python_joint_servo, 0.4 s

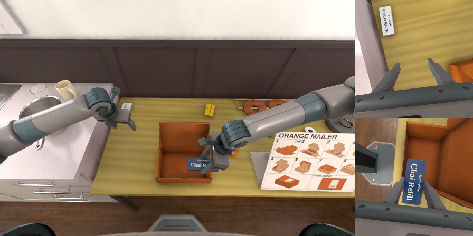R joints 81 39 -120 133 55 -56 16, 388 -113 931, 1 25 -97, 100 -5 0, 55. L joints 48 49 -64 119 51 -88 56, 559 254 962, 26 -2 -97, -10 -99 0, 84. Torso joints 867. Base. Head 0 52. Camera 131 0 1585, 61 0 -79, 0 -100 0
right.servo_j([1.421, 0.684, -2.097, 2.319, 0.963, -0.971, 0.277])
right.gripper.move(0.055)
left.servo_j([0.845, 0.858, -1.114, 2.079, 0.891, -1.530, 0.976])
left.gripper.move(0.084)
torso.move(0.867)
base.move(0.000, 0.000, 0.000)
head.move(0.000, 0.906)

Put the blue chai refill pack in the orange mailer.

right.servo_j([1.378, 0.469, -2.050, 2.191, 0.988, -0.982, 0.335])
right.gripper.move(0.052)
left.servo_j([0.845, 0.859, -1.114, 2.082, 0.891, -1.530, 0.978])
